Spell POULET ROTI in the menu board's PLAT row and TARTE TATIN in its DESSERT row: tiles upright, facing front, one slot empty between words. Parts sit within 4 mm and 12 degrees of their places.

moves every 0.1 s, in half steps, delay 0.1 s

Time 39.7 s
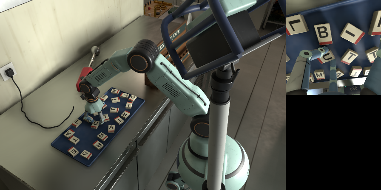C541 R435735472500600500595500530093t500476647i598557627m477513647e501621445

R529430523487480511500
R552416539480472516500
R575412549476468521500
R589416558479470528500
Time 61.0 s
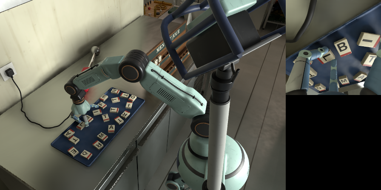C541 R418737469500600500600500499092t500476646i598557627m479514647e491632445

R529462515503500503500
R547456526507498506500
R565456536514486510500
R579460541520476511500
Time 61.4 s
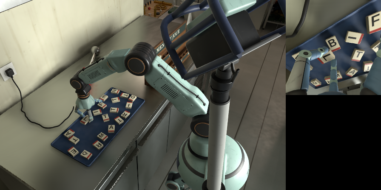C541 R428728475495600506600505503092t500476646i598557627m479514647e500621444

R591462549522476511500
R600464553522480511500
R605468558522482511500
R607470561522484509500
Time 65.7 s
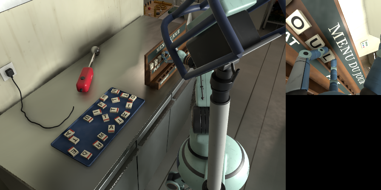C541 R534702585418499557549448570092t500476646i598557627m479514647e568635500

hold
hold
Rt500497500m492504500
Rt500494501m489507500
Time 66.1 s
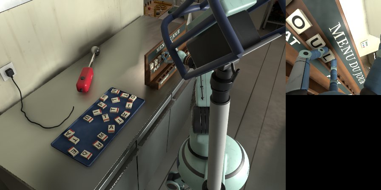C541 R534703585418499557549448570093t500475646i598557627m478514647e568635500

Rt500493501m489506499
Rt500497501m493504500
Rt500501500m500499500
Rt500505499m503498500
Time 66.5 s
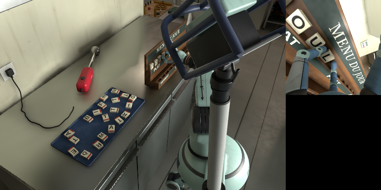C541 R534703585418499557549448570104t500470647i598557627m468520647e568635500

Rm504498500
Rt500502500
Rm501499500
Rt500499500
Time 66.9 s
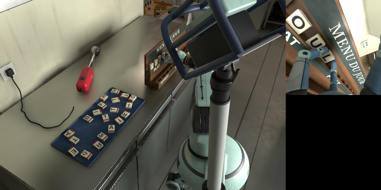C541 R534703585418499557549448570099t500474647i598557627m471518647e568635500

hold
hold
R502500490496502501500
R505500479492506500500
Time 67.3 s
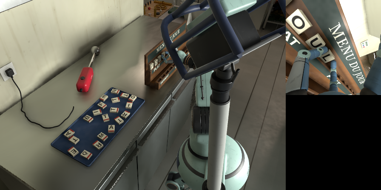C541 R534703585418499558550449570099t500474646i598557627m471517647e568634500

R504500466482514496500
R499500454471522493500
R487498433460530488500
R479496415454534485500m499500500
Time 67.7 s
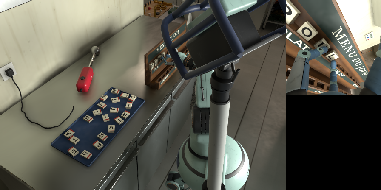C541 R534703575429515568559461571099t500474646i598557627m471517647e563620489

R466492401452536484500
R453488396455534483500
R435482400459530484500
R419478407460528486500
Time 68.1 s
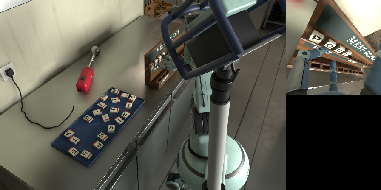C541 R525702554450546574573476564099t500474646i598557627m470517647e550601460

R406480418464526489500
R395482432463524493500
R383490447462522497500
R378498459464522497500
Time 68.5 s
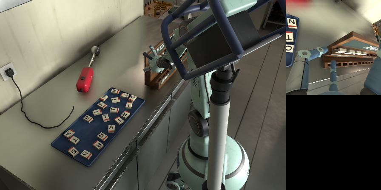C541 R503698538466567566583489554099t500474646i598557627m470517647e545595439

R376510466464520497500
R379520473464520497500
R380530477464518497500
R387534481467518498500
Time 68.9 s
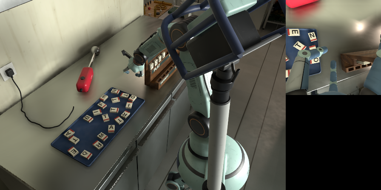C541 R477702532476583550591501542099t500474646i598557627m470517647e535599445

R393538485470518497500
R396542487470518497500
R401550491470516497500
R407554492472516497500
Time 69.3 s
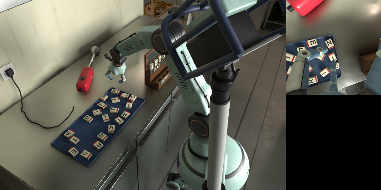C541 R454711528484593532596506528099t500474646i598557627m470517647e519611455

R416556492472518495500
R425556494472518495500
R441552496476516496500
R458544496482512498500
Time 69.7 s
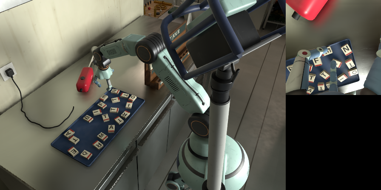C541 R438723526491599514599507514099t500474646i598557627m470517647e504628465

R476532498488508499500
R488524499
R496514501498500500500
hold
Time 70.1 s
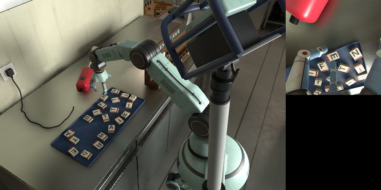C541 R435729526493599509599506510099t500474646i598557627m470517647e501635468

R500502500
hold
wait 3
R500508500
R500516500
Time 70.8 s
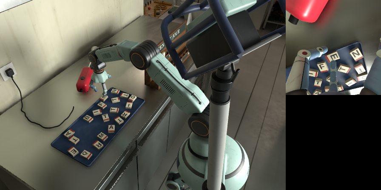C541 R435729526493599509599506510099t500474646i598557627m470517647e500635468

R500520498502498500500
R500520498
R500514500
R500510502
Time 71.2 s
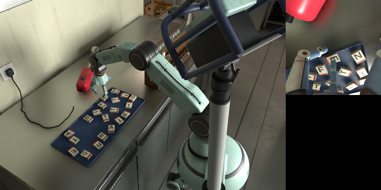C541 R435733525493599509599506511099t500474646i598557627m470517647e500636469

R505504503
R513504505
R519504509m500501501
R521502507m499502502
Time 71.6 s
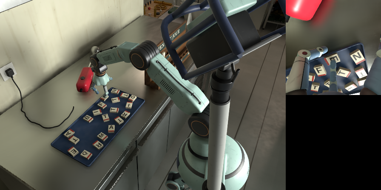C541 R437734526492599509599507511098t500474646i598557627m472516646e501635469

R523502508m498504502
R522504509m497505502
R520504509m496506502
R519502509m494507502
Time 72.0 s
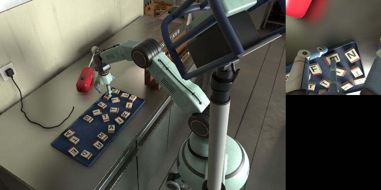C541 R441734528492599509599507511098t500474646i598557627m472516647e503633470

R518492504499500498500m493508502
R518480502497500495500m493507501
R520478501492500492500m498501499
R524484502486500488500m503496498
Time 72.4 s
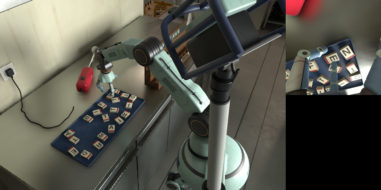C541 R445730528496600506599504511104t500474646i598557627m466523648e505632470

R520492501490500491500m505494499
R515496499495500495500
R508498500
R504500501498500500500
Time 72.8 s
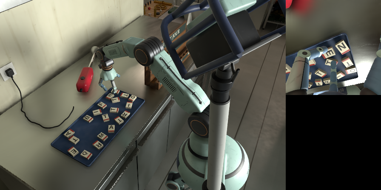C541 R449729528500600501599500511100t500474646i598557627m470518647e505633471

hold
hold
hold
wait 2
R502504500
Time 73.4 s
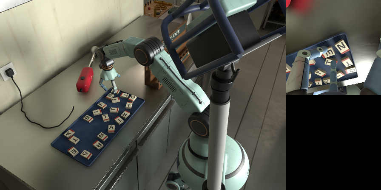C541 R449729528500600500599500511100t500474646i598557627m470517647e505633472

R502508499
R505516497
R507524498
R504528499
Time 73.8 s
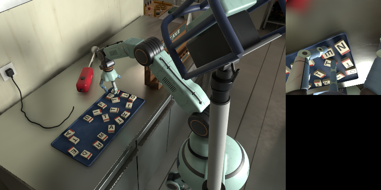C541 R450733528500600500599500511100t500474646i598557627m470517647e505633472

R502528500
R500522498
R500514498
hold
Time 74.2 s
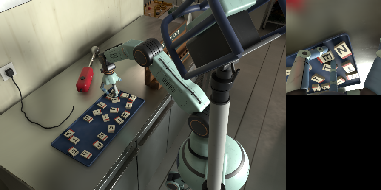C541 R450737528500600500599500511100t500474646i598557627m470517647e504635473

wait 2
Rt500502500m508495499
hold
Rm507496500
Rm504497500
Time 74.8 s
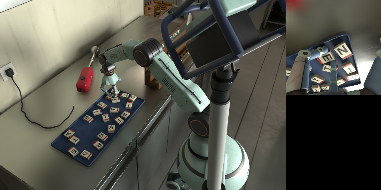C541 R450737528500600500599500511094t500475646i598557627m476514647e504635473

Rt500502500m505496500
Rt500504499m506495499
Rt500505498m507494498
Rt500506498m507493497
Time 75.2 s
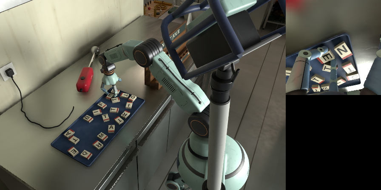C541 R450737528500600500599500511093t500475647i598557627m478513648e504635473

Rt500507497m507492496
Rt500507497m506492495
hold
hold
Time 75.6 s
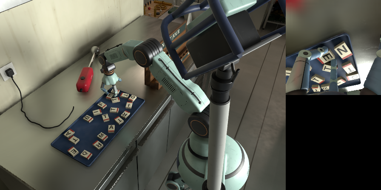C541 R450737528500600500599500511092t500475646i598557627m479513647e504635473

R502488500
R504474501501498502500
R515450499498490510500
R527430500492482515500
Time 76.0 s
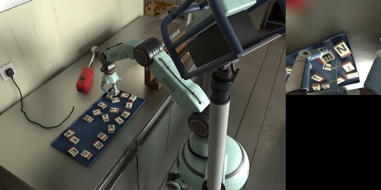C541 R451734528499600500599501512092t500476646i598557627m479513646e507631472

R547412503486472523500
R565402505485466529500
R580400509490468533500
R590402511496472536500
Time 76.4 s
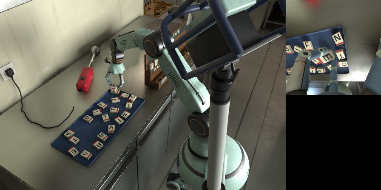C541 R461714528481598490592521532092t500476646i598557627m479513646e522617469

R597410515499476537500
R602418520506478536500
R606426523512482538500
R605434525515486539500
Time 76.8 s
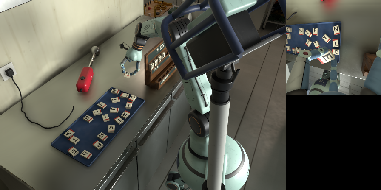C541 R482695532457589488576543548092t500476646i598557627m479513646e538606463

R608440532524488539500
R609448536530492538500
R608456540535494535500
R607464544541496535500
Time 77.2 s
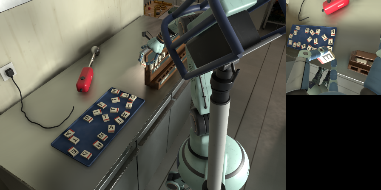C541 R505682539433574500558552562092t500476646i598557627m479513646e551601460

R605472552548498532500
R603480558555500530500
R597490566560502525500
R591500573565504522500
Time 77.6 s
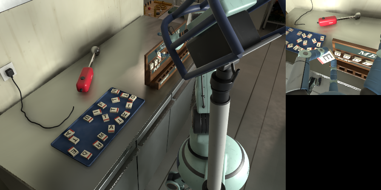C541 R527675551418552523546537580092t500476646i598557627m479513646e561602464

R579514581568504516500
R566526586571506511500
R548540592573506505500
R532550592572508499500
